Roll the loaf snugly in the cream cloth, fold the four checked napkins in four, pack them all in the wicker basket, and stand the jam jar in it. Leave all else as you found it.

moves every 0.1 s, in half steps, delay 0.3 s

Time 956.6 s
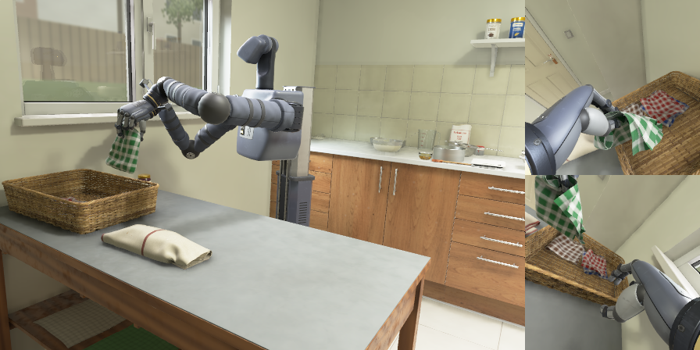C512 R369559655483597481435475428050t515514624i523579625m507579625r490540566l478539559e419576729 L383544586465593509559515579000t514465625i525451625m506450626r490457556l478458551e466517540

hold
hold
hold
hold
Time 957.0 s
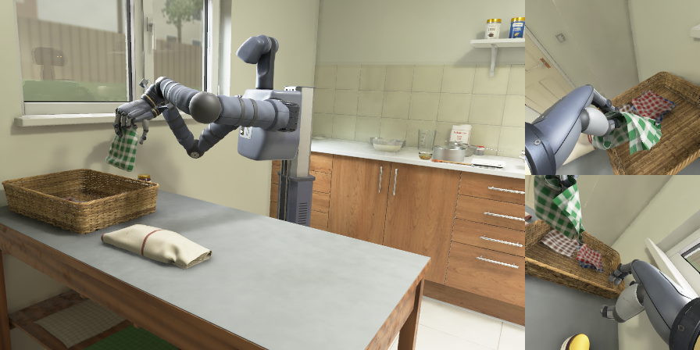C512 R369559661482597482432475431050t515514624i523579625m507579625r490540566l478539559e422576733 L380544591465593510563515576000t514465625i525451625m506450626r490457556l478458551e461517542

hold
hold
hold
hold
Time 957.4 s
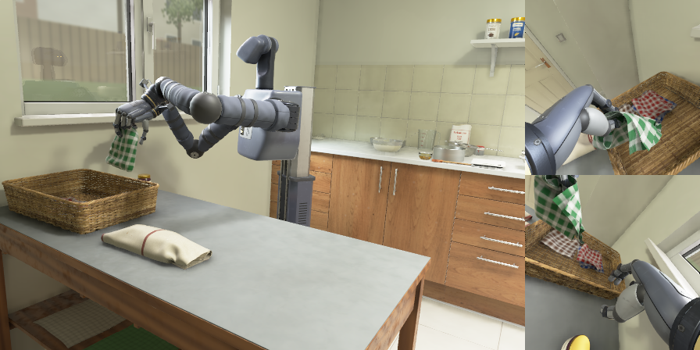C512 R369559661482597482432475431050t515514624i523579625m507579625r490540566l478539559e422576732 L380544591465593511563515576000t514465625i525451625m506450626r490457556l478458551e461517542

L498504500498498498500
L494510500498494494500
L488516500496492492500
L486520500494490490500
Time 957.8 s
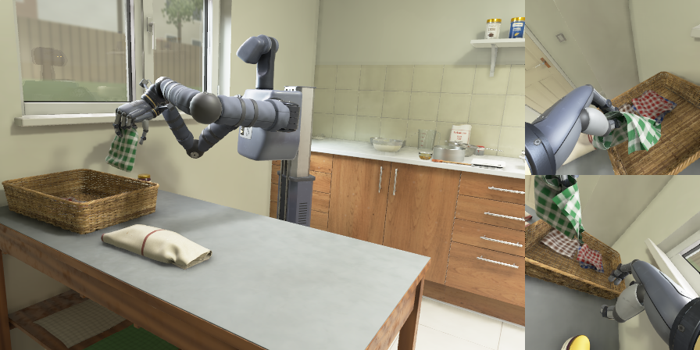C512 R369559660482597482432475431050t515514624i523579625m507579625r490540566l478539559e422576732 L380544591465593511563515576000t514465625i525451625m506450626r490457556l478458551e461517542

L484522500494488488500
L484522500494488488500
L486522500494488488500
L486522500494488490500
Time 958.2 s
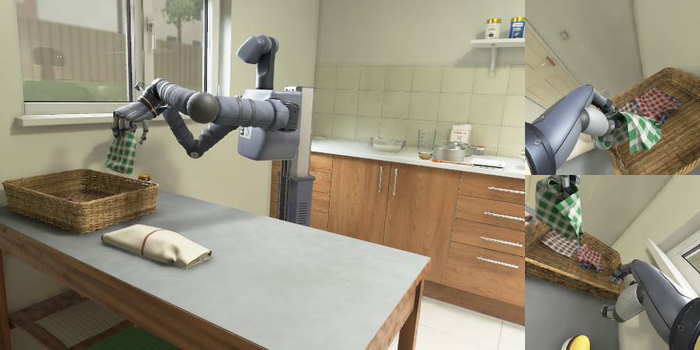C512 R369559660482597482432475431050t515514624i523579625m507579625r490540566l478539559e422576732 L379546591469595507560514579000t514465625i525451625m506450626r490457556l478458551e458517545

L486522500494488490500
L484524500494488488500
L484524500492488488500
L484522500492488490500
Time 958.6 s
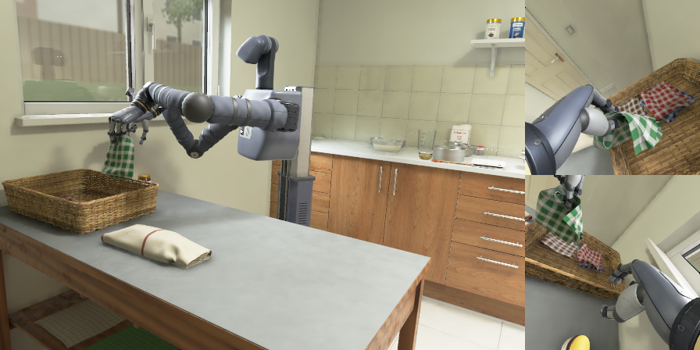C512 R369559661482597482432475431050t515514624i523579625m507579625r490540566l478539559e422576732 L375552591478598499553513584000t514465625i525451625m506450626r490457556l478458551e453518552

L486522498494488490500
L486522498494488488500
L486522500494488488500
L486522500494488490500
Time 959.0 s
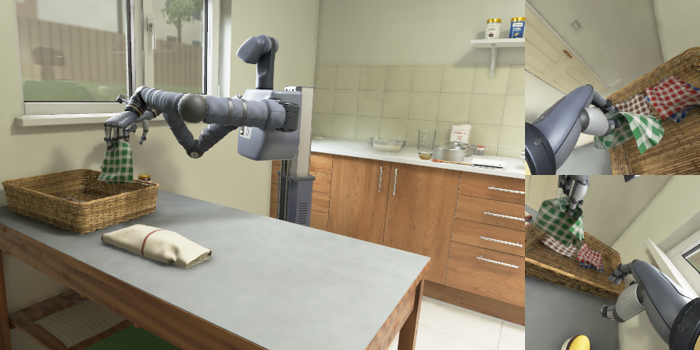C512 R369559661482597482432475431050t515514624i523579625m507579625r490540566l478539559e422576732 L372557590487599492546513588000t514465625i525451625m506450626r490457556l478458551e448519560

L488518500496490492500
L492512500496494494500
hold
L500502500500498500500
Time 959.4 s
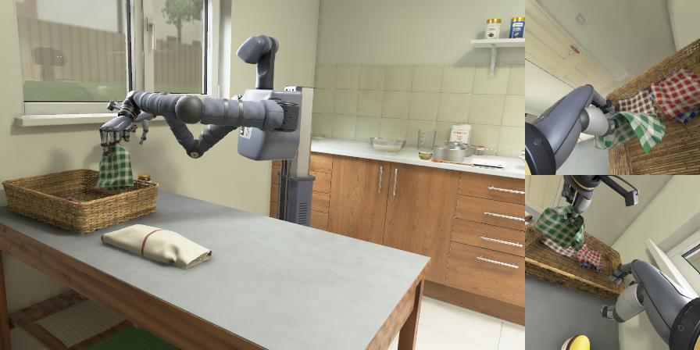C512 R369559661482597482432475431050t515514624i523579625m507579625r490540566l478539559e422576732 L369562590496599487539514591000t514465625i525451625m506450626r490457556l478458551e444520569

hold
L500500500500500500500
hold
hold
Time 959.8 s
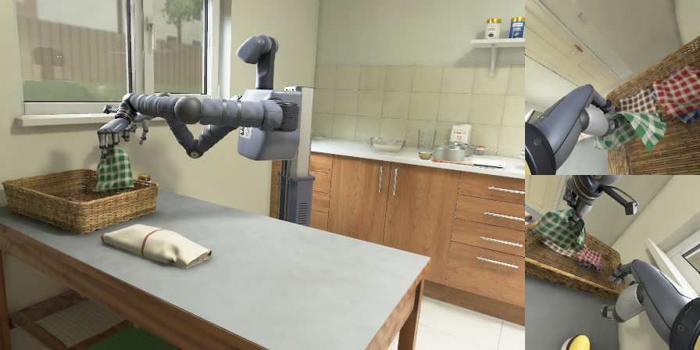C512 R369559661482597482432475431050t515514624i523579625m507579625r490540566l478539559e422576732 L368564590499599485537514592000t514465625i525451625m506450626r490457556l478458551e443521572

hold
hold
hold
hold
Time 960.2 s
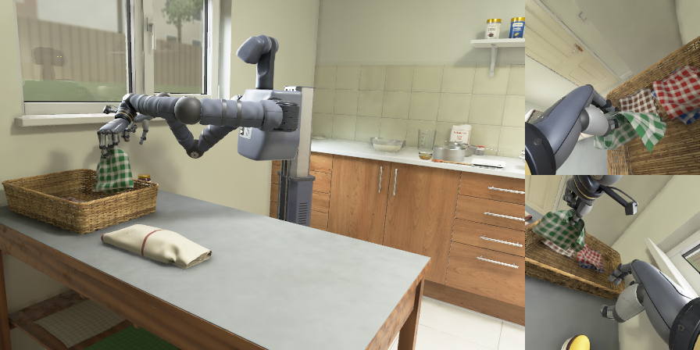C512 R369559661482597482432475431050t515514624i523579625m507579625r490540566l478539559e422576732 L368564590499599485537514592000t514465625i525451625m506450626r490457556l478458551e443521572

L498506498
L496516498
L492528500e500506506
L490534500
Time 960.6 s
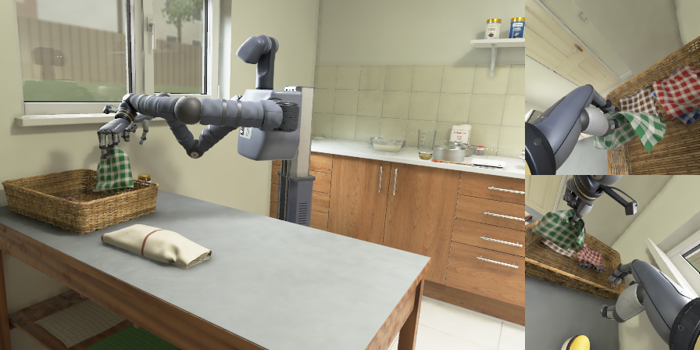C512 R369559661482597482432475431050t515514624i523579625m507579625r490540566l478539559e422576732 L368564590499599485537514592000t514465625i525451625m506450626r490457556l478458551e443521572

L488534500
L490534500502500502500
L490534494
L490532490
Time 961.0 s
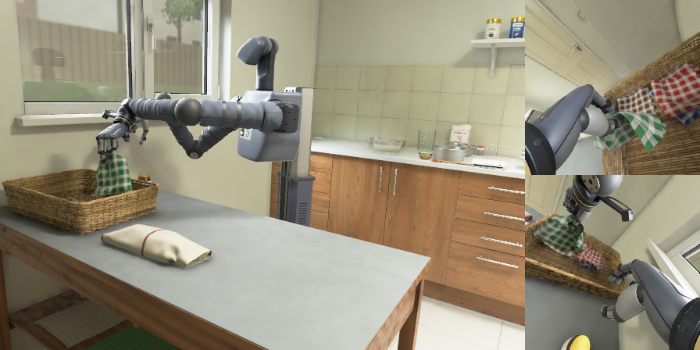C512 R369559660482597482432475431050t515514624i523579625m507579625r490540566l478539559e421577732 L366569590499599485537514592000t514465625i525451625m506450626r490457556l478458551e443523574

L490528486500498500500
L490526482
L492524480
L492520480500498500500
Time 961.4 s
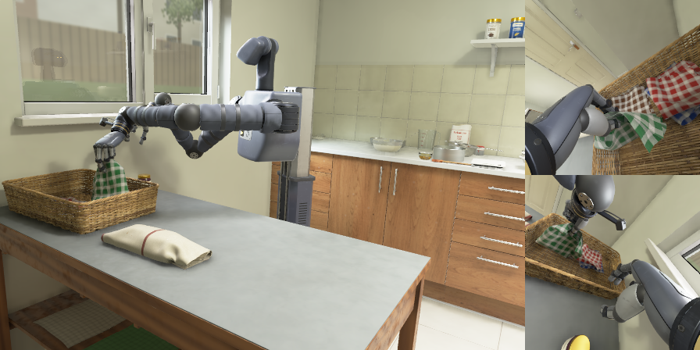C512 R369559661482597482432475431050t515514624i523579625m507579625r490540566l478539559e421577732 L364576589499599486536514592000t514465625i525451625m506450626r490457556l478458551e442527575

L492516478
L492516478
L492516478
L492514478500498502500
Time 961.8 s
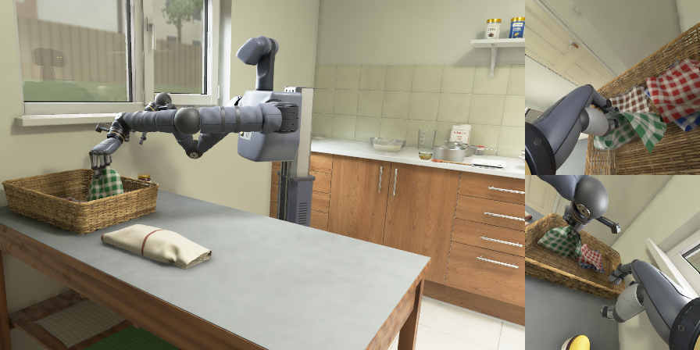C512 R369559661482597482432475431050t515514624i523579625m507579625r490540566l478539559e421577732 L362581585499599486536514592000t514465625i525451625m506450626r490457556l478458551e442530576

L492514478
L494514478
L494512482
L496508488500498500500
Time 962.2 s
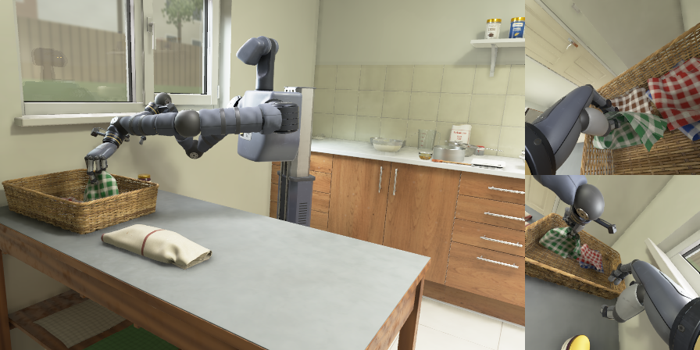C512 R369559661482597482432475431050t515514624i523579625m507579625r490540566l478539559e421577732 L360585580499599486534514593000t514465625i525451625m506450626r490457556l478458551e442532576

L498504494
hold
L500500500
hold
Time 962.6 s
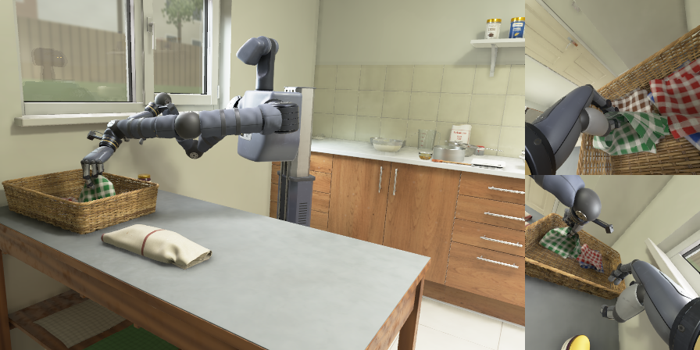C512 R369559660482597482432475431050t515514624i523579625m507579625r490540566l478539559e421577732 L358588576499599486534514593000t514465625i525451625m506450626r490457556l478458551e442534576

hold
L500504496
L498508490
L496514482498498500500
L496520480498498502500
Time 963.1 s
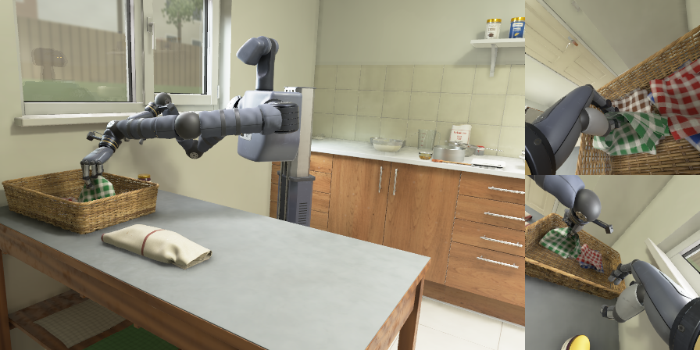C512 R369559661482597482432475431050t515514624i523579625m507579625r490540566l478539559e421577732 L358588576499599486533514593000t514465625i525451625m506450626r490457556l478458551e442534576

L496522478500498502500
L495522476500498502500
L496520478500498502500
L496520478498498502500
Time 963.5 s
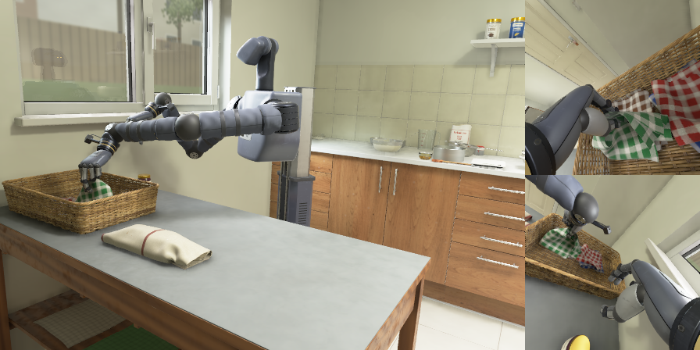C512 R369559661482597482432475431050t515514624i523579625m507579625r490540566l478539559e421577732 L357591573498599485533515593000t514465625i525451625m506450626r490457556l478458551e442535577

L496520478498498502500
L496520480
L496520482500498502500
L498518482498498502500
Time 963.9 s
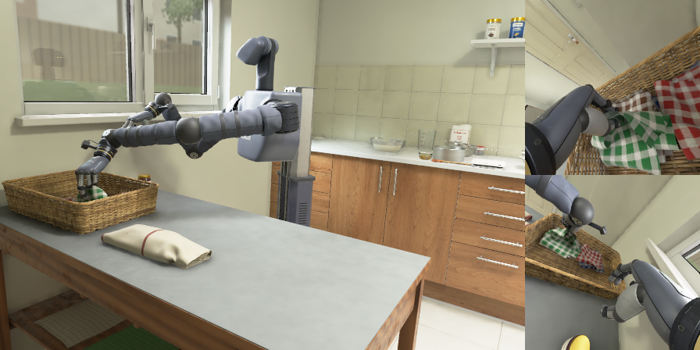C512 R369559660482597482432475431050t515514624i523579625m507579625r490540566l478539559e421577732 L356595568497599485531515594000t514465625i525451625m506450626r490457556l478458551e443538577

L498518484498500502500
L498518486
L498514488500500502500
L500510490
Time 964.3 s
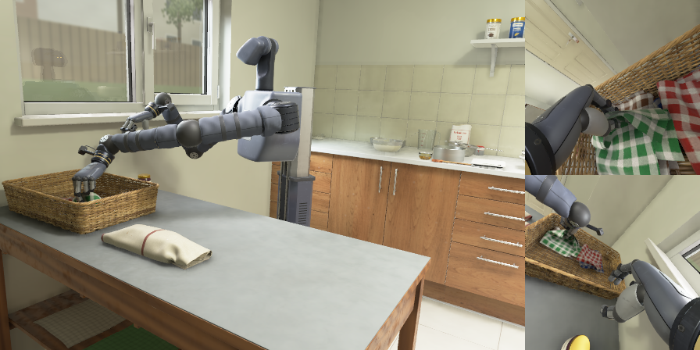C512 R369559661482597482432475431050t515514624i523579625m507579625r490540566l478539559e421577732 L355600564497599484530517594000t514465625i525451625m506450626r490457556l478458551e443541578

L500504494500500502500
hold
hold
hold
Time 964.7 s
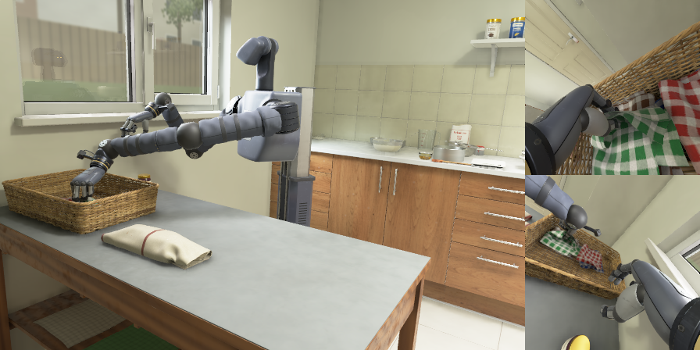C512 R369559661482597482432475431050t515514624i523579625m507579625r490540566l478539559e421577732 L355603562496599484530517594000t514465625i525451625m506450626r490457556l478458551e443543579

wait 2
L500490498500502500500
L500480498500506502500
L502468498500510504500
L502460498500512506500
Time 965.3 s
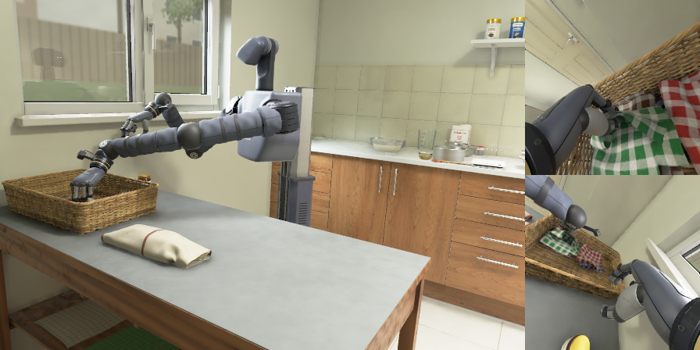C512 R369559661482597482432475431050t515514624i523579625m507579625r490540566l478539559e421577732 L355603561495599484530517594000t514465625i525451625m506450626r490457556l478458551e443543578

L502454498500512504500e513470454
L500454498500514504500e509468460
L498456498500514504500
L498460496500514506500
